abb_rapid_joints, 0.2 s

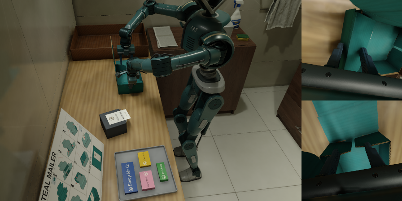R joints 87 44 -103 98 -94 75 -36, 474 -201 84, 2 1 -100, -100 -2 -2, 58. L joints 95 25 -119 98 -87 41 -107, 465 25 70, 11 -36 -93, 4 -93 36, 39. Torso joints 485. Base. Camera 505 1235 986, -10 -75 -66, -99 13 1
T_ROB_R: MoveAbsJ [87.4,43.7,-102.5,97.6,-94.3,75.0,-36.2], vmax, fine, tool0;
T_ROB_R: g_MoveTo 57.5;
T_ROB_L: MoveAbsJ [95.5,25.3,-118.8,97.8,-87.1,41.4,-106.5], vmax, fine, tool0;
T_ROB_L: g_MoveTo 38.7;
Set_torso [484.5];
Set_base [0.0,0.0,0.0];

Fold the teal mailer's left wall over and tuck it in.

T_ROB_R: MoveAbsJ [86.4,43.3,-103.3,97.1,-94.8,74.6,-36.2], vmax, fine, tool0;
T_ROB_R: g_MoveTo 57.8;
T_ROB_L: MoveAbsJ [97.9,18.1,-123.6,97.8,-97.7,44.5,-92.8], vmax, fine, tool0;
T_ROB_L: g_MoveTo 35.1;
Set_torso [483.5];
Set_base [-0.1,0.1,0.0];
